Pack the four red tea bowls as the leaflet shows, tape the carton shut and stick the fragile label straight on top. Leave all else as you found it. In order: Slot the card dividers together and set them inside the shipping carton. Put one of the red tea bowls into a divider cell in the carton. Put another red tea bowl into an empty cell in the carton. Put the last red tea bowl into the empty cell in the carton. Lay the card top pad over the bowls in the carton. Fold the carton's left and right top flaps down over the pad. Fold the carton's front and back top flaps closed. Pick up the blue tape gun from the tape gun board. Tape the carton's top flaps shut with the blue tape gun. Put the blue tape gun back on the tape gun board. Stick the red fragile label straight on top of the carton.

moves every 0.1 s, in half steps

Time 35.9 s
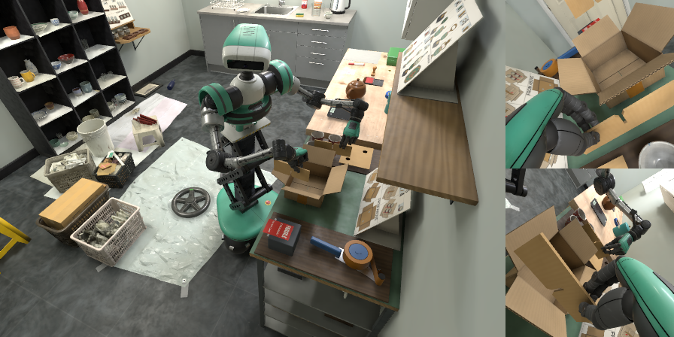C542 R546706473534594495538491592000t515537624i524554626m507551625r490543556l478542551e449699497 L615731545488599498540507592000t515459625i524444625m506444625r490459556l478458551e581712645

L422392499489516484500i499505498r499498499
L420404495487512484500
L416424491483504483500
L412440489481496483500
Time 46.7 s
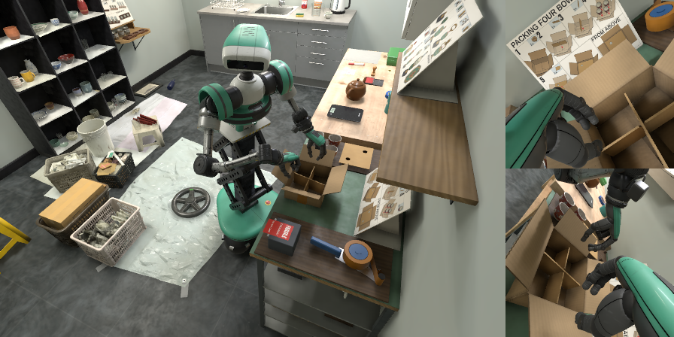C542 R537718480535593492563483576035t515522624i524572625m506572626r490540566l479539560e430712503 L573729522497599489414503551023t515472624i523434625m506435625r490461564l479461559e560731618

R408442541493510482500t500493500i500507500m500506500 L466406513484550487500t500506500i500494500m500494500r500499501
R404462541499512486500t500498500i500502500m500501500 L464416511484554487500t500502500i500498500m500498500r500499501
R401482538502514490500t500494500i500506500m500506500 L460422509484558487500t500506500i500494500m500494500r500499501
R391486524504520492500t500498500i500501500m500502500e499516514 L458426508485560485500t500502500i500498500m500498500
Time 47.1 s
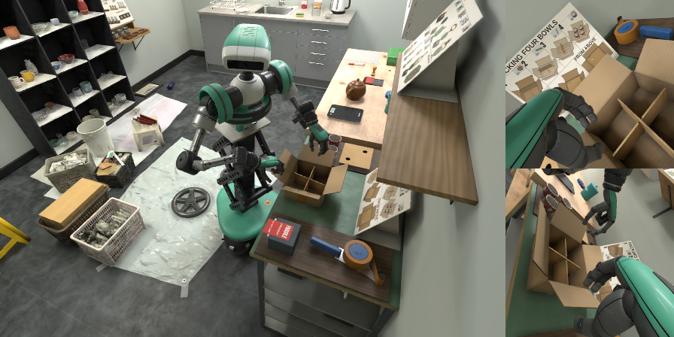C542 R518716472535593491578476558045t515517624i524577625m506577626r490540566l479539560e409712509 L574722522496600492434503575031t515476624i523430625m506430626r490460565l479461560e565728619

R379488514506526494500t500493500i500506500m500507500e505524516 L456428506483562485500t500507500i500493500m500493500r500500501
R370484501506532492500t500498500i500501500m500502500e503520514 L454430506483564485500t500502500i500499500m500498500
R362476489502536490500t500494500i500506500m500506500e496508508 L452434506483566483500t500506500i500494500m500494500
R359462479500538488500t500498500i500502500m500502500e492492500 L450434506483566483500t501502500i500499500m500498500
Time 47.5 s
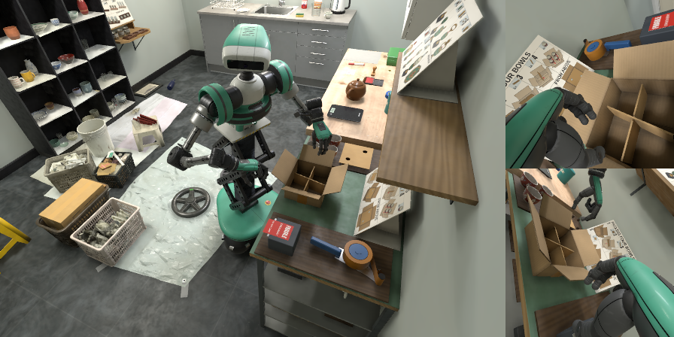C542 R498713464534593491588471536056t515512625i524582626m506582626r490540566l479539560e398714518 L575719521497600495467504594042t514481624i523425626m506424626r490460566l479461560e570725622

R357446471499540486500t500493500i500507500m500506500e490478490 L448434506483566481500t501507500i500493500m500494500
R359428463495540484500t500498500i500502500m500502500e491466478 L444432506483568481500t500502500i500498500m500499500e516464437
R363418459491540482500t500493500i500507500m500507500e491458468 L442432506483570481500t500506500i500494500m500494500e515464428
R366410455489542482500t500497500i500503500m500503500e493454460 L442432506483570481500t500502500i500499500m500498500e515460424
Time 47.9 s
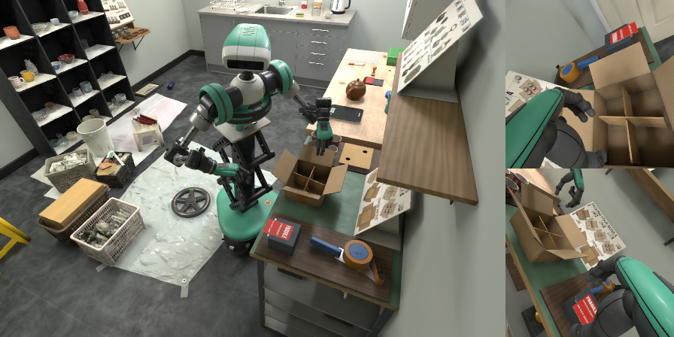C542 R478712457535593491593467513067t515506625i524588626m506588626r490540566l479539560e392716527 L576717519498600497507503600052t515487624i524419626m506420626r490460566l479461560e574721620

R368402453489542480500t500493500i500507500m500507500e496450452 L442430506483568479500t500507500i500494500m500493500
R368406453491542480500t500497500i500503500m500503500e496446446 L440430508481566479500t500511500i500489500m500490500
R366412453493542482500t501492500i500507500m500508500e496446442 L438434512479548481500t500515500i500485500m500485500
R372412453491540482500t501489499i500510499m500511499e498444434 Lt500516500i500485500m500484500
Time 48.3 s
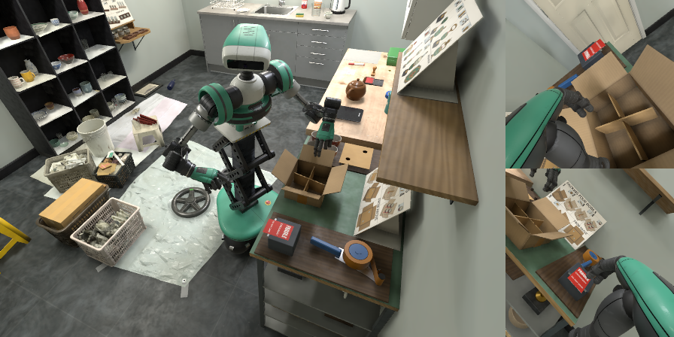C542 R458711450533594492593466487081t515499625i524595626m506595626r490540566l479539560e389717533 L576716517500600499538501592077t515499625i524407626m506407626r490460566l479461560e576717616

R405418467487528484500t500489498i500510499m500512499 Li500492500
Ri500507499 L437438518i500496499
R456426486483512485500t500497499m500503500
Lt500501500
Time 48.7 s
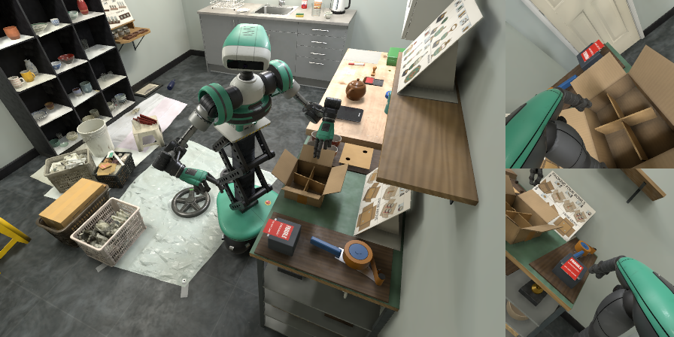C542 R451710447533594492592466479096t515488623i524605624m506606625r490540566l479539560e389717533 L576716517500600499538501592095t515509624i523400626m506397626r490460566l479461560e576717616

hold
hold
hold
R460426493
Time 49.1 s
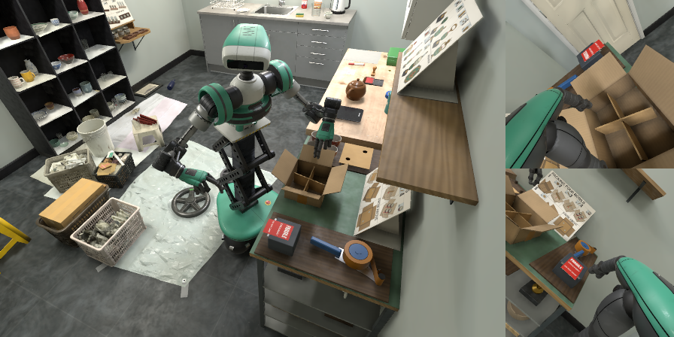C542 R451710447533594492592466479096t515488623i524605625m506606625r490540566l479539560e389717533 L576716517500600499538501592095t515510624i523401626m506397626r490460566l479461560e576717616

L435440518
hold
hold
hold
B500500502
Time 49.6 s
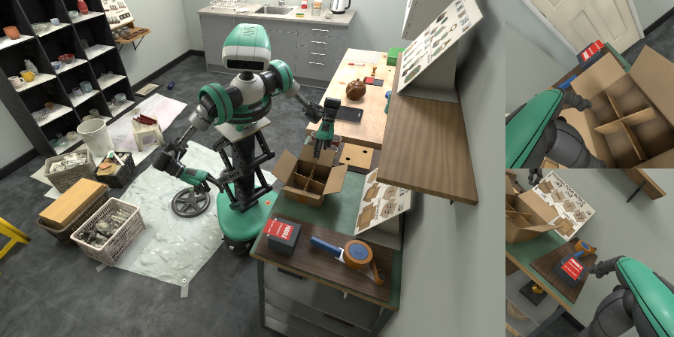C542 R451710447533594492592466479096t515488623i524605625m506606625r490540566l479539560e389717533 L576716517500600499538501592095t515509624i523401626m506397626r490460566l479461560e576717616

B502497509
R460426491 B505494521
B507490534
B509487546
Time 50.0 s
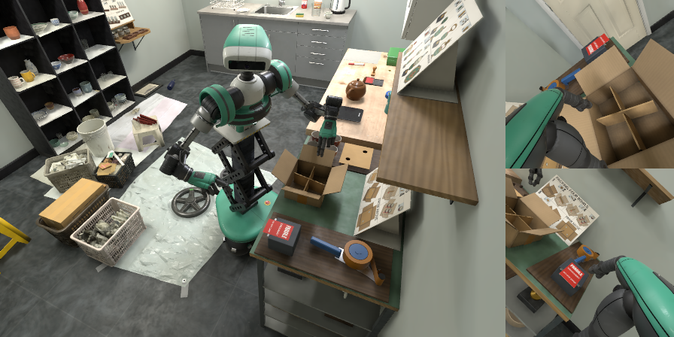C542 R462710442534594494593466486096t515488623i524605625m506606625r490540566l479539560e392717526 L581716521500600499531501595095t515509624i523401626m506397626r490460566l479461560e574717619

B512484556
B514482564
B515480570
B516478575
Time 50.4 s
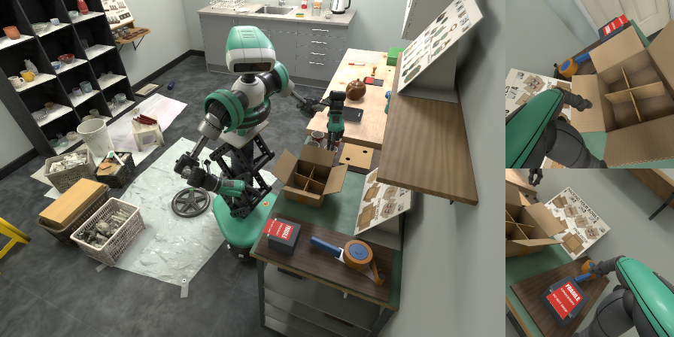C542 R492710433534594501594466504096t515488623i524605625m506606625r490540566l479539560e406717502 L594716534500600499512501599095t515509624i523401626m506397626r490460566l479461560e568717628

B517478578
B517478578
B516479575
B515480570
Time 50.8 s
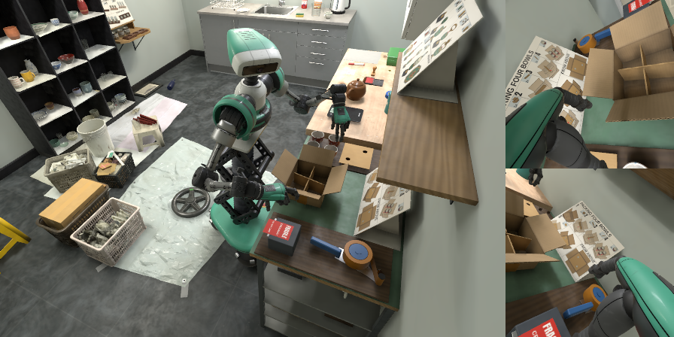C542 R528710429533594509590466525096t515488623i524605625m506606625r490540566l479539560e429717477 L604716551501600499489501599095t515509624i523401626m506397626r490460566l479461560e558717637

L436438488 B514482564
B511484555
R475434469 L447444482491518478500 B509487545
R477442469 L451450480 B507490533
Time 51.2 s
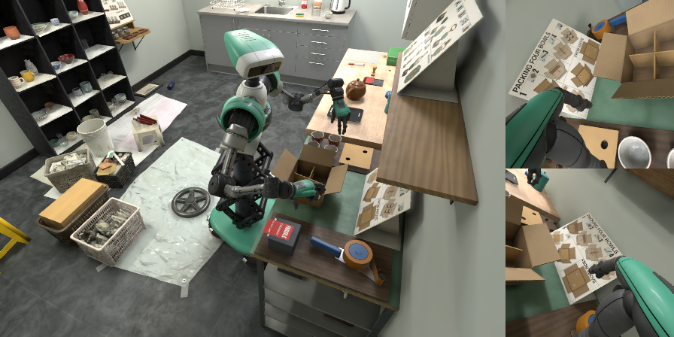C542 R552708431534593512585464539096t515488623i524605625m506606625r490540566l479539560e449717462 L607714563502600499476502597095t515509624i523401626m506397626r490460566l479461560e550717641

R481448469499510484500 L455454480493514480500 B504494520
R485454471 L459456483495512482500 B501498508
R485456475 L461456485
R483456479499506484500 L463460485495512484500
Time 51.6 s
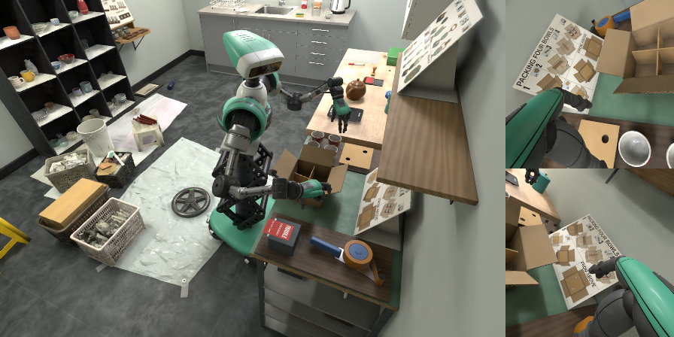C542 R556709432533593513584464540096t515488623i524605625m506606625r490540566l479539560e454716459 L608715565502600499474502596095t515509624i523401626m506397626r490460566l479461560e548716642

R485458479499506486500
R485458477 L463460481
R483456477 L461458481495510482500
R483454477499506484500 L459458483
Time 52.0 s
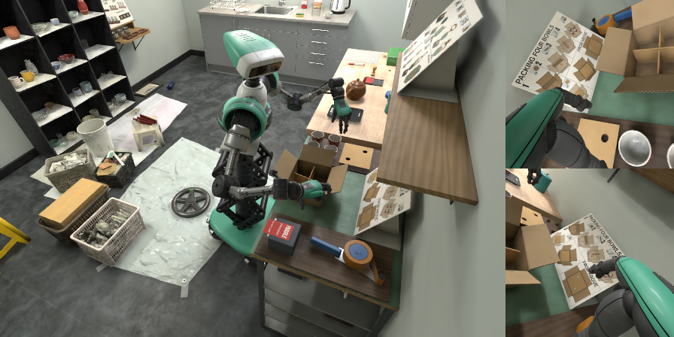C542 R556710432532594514584465541096t515488623i524605625m506606625r490540566l479539560e454716459 L609716565501600499472501596095t515509624i523401626m506397626r490460566l479461560e548716642

L459456483495512482500
L459456483
hold
R481452473 L457458480
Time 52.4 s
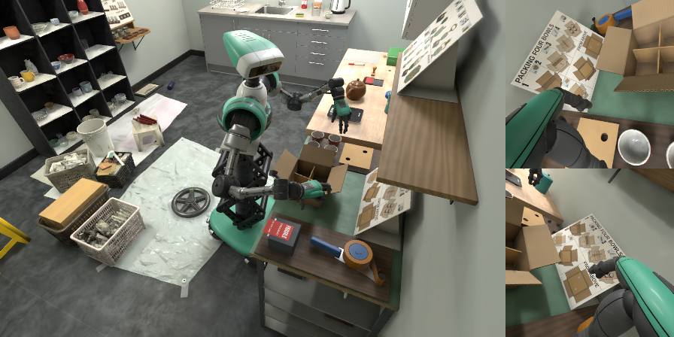C542 R556710432532594514584465541096t515488623i524605625m506606625r490540566l479539560e454716459 L609716565501600499472501596095t515509624i523401626m506397626r490460566l479461560e548716642

L455480480
L451508480
L449524482
L451526482493512484500
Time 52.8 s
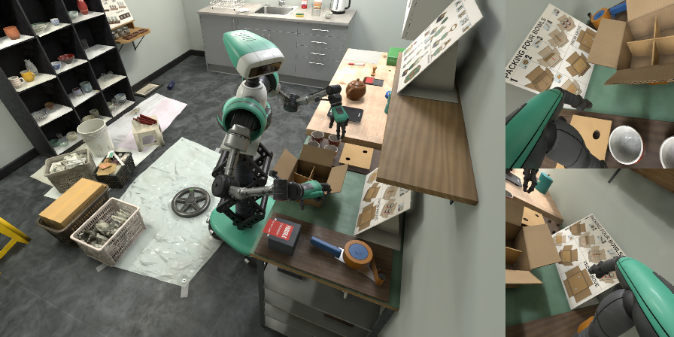C542 R556710432532594514584465541096t515488623i524605625m506606625r490540566l479539560e454716459 L607727566501600500473501596095t515509624i523401626m506397626r490460566l479461560e543720644

R483450475 L455526480
L457522480
L459496479493512484500
L463468477
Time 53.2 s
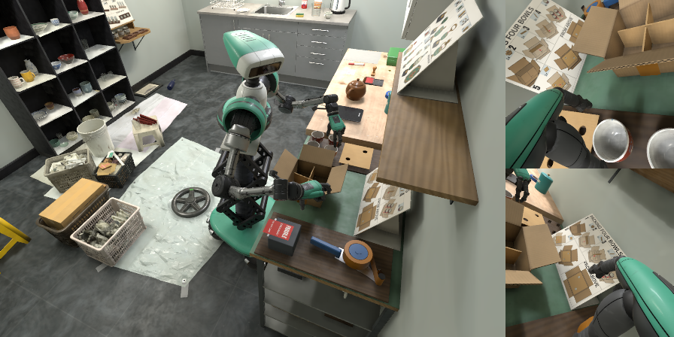C542 R556710432532594514584465541096t515488623i524605625m506606625r490540566l479539560e454716459 L605739566500600500473501596095t515509624i523401626m506397626r490460566l479461560e537725647

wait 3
L467448477
hold
L469448477
hold
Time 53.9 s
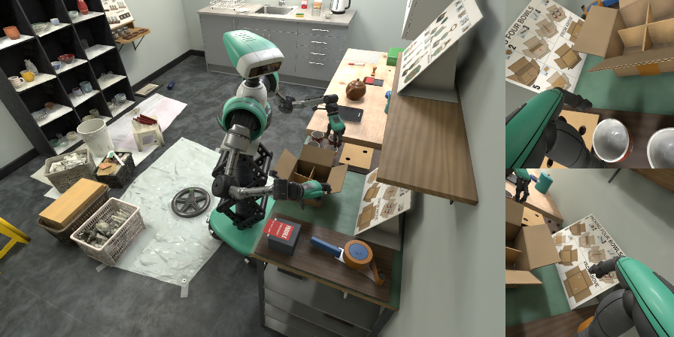C542 R556710432532594514584465541096t515488623i524605625m506606625r490540566l479539560e454716459 L606739566500600500473500596095t515509624i523401626m506397626r490460566l479461560e536725647

L467448477
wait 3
Li498495499m499510499
Lt500501500i496494498m499532491
Lt500502499i493495498m499550470
